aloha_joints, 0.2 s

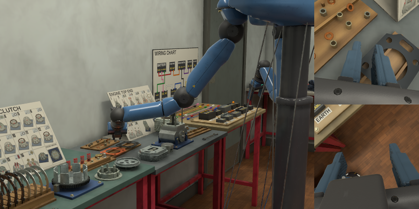R joints 31 -14 143 0 -98 -19, 364 -389 995, 44 -27 -86, -26 -95 17, 70. L joints 45 29 52 51 -75 91, 589 483 844, 64 -42 -64, -54 -84 0, 20. Torso joints 713. Base. Camera -1056 1651 1349, 74 -65 -17, -66 -75 0
[0.780, 0.500, 0.905, 0.891, -1.301, 1.582, 0.21, 0.549, -0.252, 2.499, -0.003, -1.702, -0.330, 0.74, 0.713, 0.000, 0.000, 0.000]

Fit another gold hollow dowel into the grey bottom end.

[0.780, 0.493, 0.920, 0.890, -1.305, 1.588, 0.21, 0.556, -0.254, 2.499, 0.002, -1.701, -0.335, 0.74, 0.713, 0.027, 0.013, 0.019]
